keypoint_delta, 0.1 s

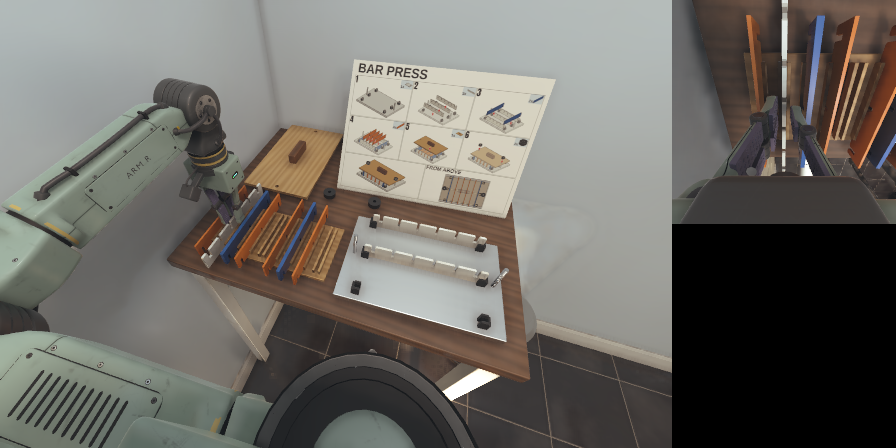R -227 451 414, 0 100 0, 95 1 -31, 16. Base. Head 14 50. Camera 1343, 0 76 65, 100 0 0

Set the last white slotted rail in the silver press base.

R500510499 B500500500
